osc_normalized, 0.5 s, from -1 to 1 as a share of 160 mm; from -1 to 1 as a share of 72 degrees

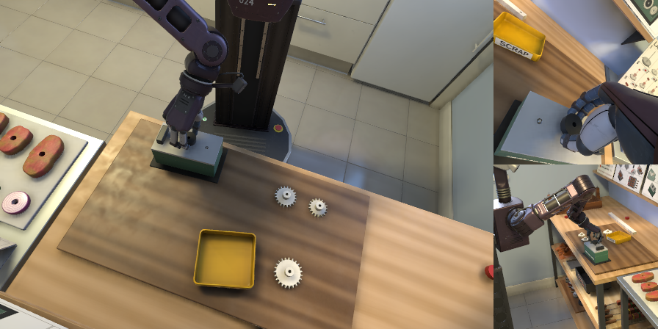R 462 -119 105, 0 0 -100, 89 -45 0, 24, tips 12 20 104, 20 56 105, 5 57 105, -9 35 47, -18 35 43. Base. Camera 818 -13 665, -48 4 -88, -8 99 9

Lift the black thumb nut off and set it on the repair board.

[-0.034, -0.493, 0.133, 0.001, 0.001, 0.094, 0.77, 0.000, 0.011, 0.000, 0.000, 0.000, 0.000, 0.000, 0.000, 0.000, 0.000, 0.000, 0.000, 0.000, 0.000, 0.000, 0.000, 0.000, 0.000]
